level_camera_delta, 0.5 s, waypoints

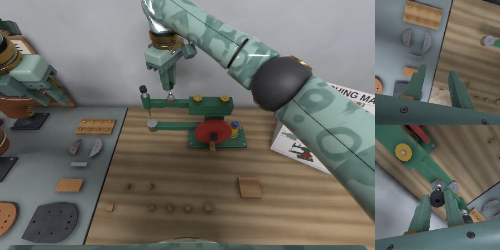R -56 315 406, 0 100 0, -51 0 -86, 22. L -336 283 299, 0 98 21, 100 0 0, 37. Base. Head 0 52. Camera 605, 0 79 61, 100 0 0

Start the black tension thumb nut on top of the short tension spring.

R500510498500500500490 L500499499499501500500 B500500500 E504500
